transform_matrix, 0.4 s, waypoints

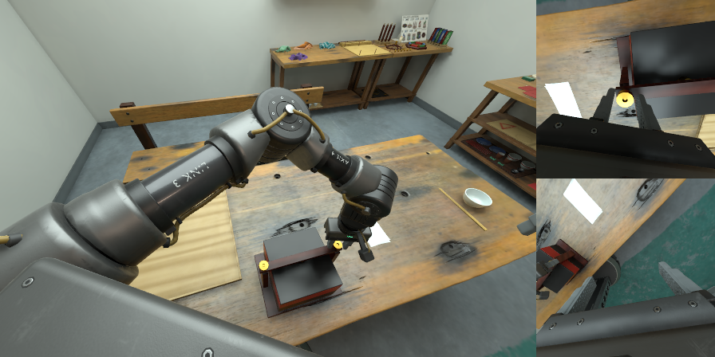R 433 -461 1209, 0 0 -100, 0 -100 0, 110. L 432 -116 955, 0 0 -100, -20 98 0, 37. Base. Head 16 48. Camera 126 21 1547, 64 18 -74, 27 -96 0
right matrix: 1.000 0.000 0.000 0.433 0.000 -1.000 0.001 -0.461 0.000 -0.001 -1.000 1.209; gripper: 0.110
left matrix: -0.979 -0.203 0.001 0.432 -0.203 0.979 -0.001 -0.116 -0.001 -0.001 -1.000 0.955; gripper: 0.037
base: 0.000 0.000 0.000
head: 0.278 0.837

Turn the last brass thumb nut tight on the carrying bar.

right matrix: 1.000 0.000 0.000 0.433 0.000 -1.000 0.000 -0.461 0.000 0.000 -1.000 1.209
left matrix: -0.806 -0.592 0.001 0.432 -0.592 0.806 0.001 -0.117 -0.001 0.000 -1.000 0.956
base: 0.000 0.000 -0.002
